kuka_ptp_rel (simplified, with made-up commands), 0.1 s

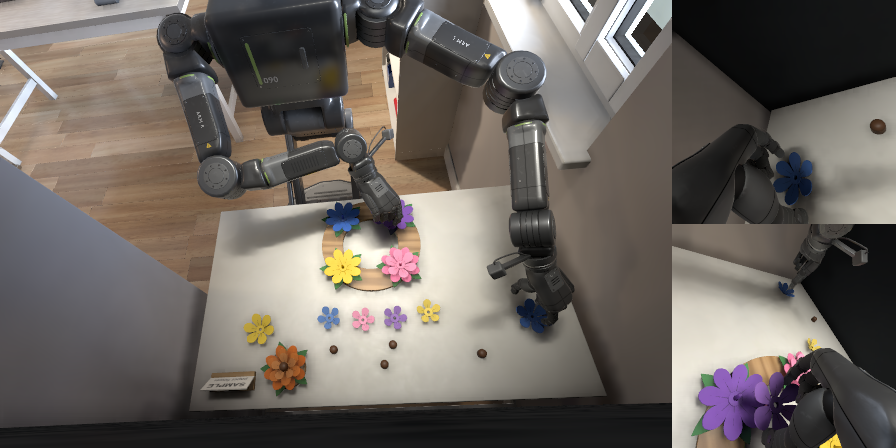R joints 62 -7 -91 95 -153 79 -114, 331 213 91, 0 0 -100, 80 60 -1, 38, tips 15 10 125, 15 82 125, 7 43 68, -10 41 61, -22 40 56. L joints 73 55 -90 62 57 -46 54, 594 508 71, -1 -1 -100, -86 -51 1, 46, tips 15 -5 125, 15 -89 126, 6 -44 74, -9 -40 66, -22 -39 59. Torso joints 311. Base. Camera 786 154 868, -49 -8 -87, 4 99 -12

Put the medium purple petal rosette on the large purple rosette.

R: PTP_REL {A1 -0.94, A2 -1.42, A3 -1.08, A4 -1.55, A5 -1.01, A6 -0.45, A7 0.76}
R: GRIP(23.3)
L: PTP_REL {A1 -0.86, A2 -1.60, A3 0.25, A4 -3.75, A5 1.98, A6 1.37, A7 -3.04}
L: GRIP(45.9)
